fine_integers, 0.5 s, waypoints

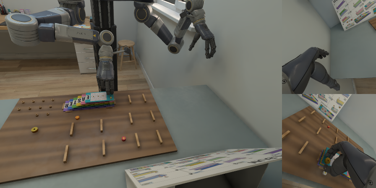R 433 -140 873, 0 -1 -100, 94 -34 0, 26, tips 14 27 124, 24 67 125, 7 68 125, -10 40 64, -21 39 58. L 495 337 1032, 4 1 -100, -99 -10 -4, 96, tips 15 12 123, 21 -106 124, 4 -106 125, -13 -107 122, -28 -104 102. Base. Camera 1000 -305 1311, -67 41 -62, 47 88 8
43332,-13991,87296,25707,17989,-58,2583,1443,2651,12395,2388,6706,12543,656,6763,12524,-978,4045,6410,-2144,3900,5813,49516,33728,103216,-23104,20813,-352,9600,1509,1200,12309,2108,-10565,12424,399,-10619,12530,-1253,-10686,12156,-2812,-10438,10222,0,0,0

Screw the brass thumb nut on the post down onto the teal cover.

43215,-14295,87246,15923,27101,-69,2556,1471,2707,12400,2387,6712,12541,607,6726,12519,-978,4045,6581,-2143,3902,5980,49489,33664,103260,-23100,20809,-341,9600,1501,1196,12309,2112,-10563,12425,397,-10616,12531,-1257,-10690,12154,-2815,-10435,10223,7,17,3
